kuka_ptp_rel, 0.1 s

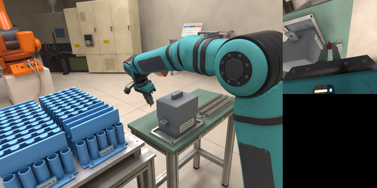R joints 34 9 96 -21 72 85, 598 -458 115, -14 -32 -94, 92 -39 0, 15. Camera 211 358 536, 43 -82 -38, -90 -44 -8

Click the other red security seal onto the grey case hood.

PTP_REL {A1 -0.45, A2 -1.92, A3 2.31, A4 -0.04, A5 -0.21, A6 0.57}
GRIP(0.0)
